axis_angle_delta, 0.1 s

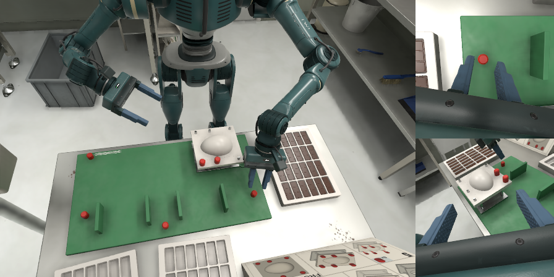R 410 -183 207, 36 85 -39, 92 -39 0, 90. L 618 121 76, 42 -8 -90, -18 -98 1, 32. Base. Camera 887 -112 759, -54 12 -83, 13 99 6

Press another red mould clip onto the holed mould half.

right position: 0.0 0.0 0.0; rotation: -0.95 0.28 -0.15 0.1
left position: 0.0 0.0 0.0; rotation: -0.24 0.91 -0.35 0.2
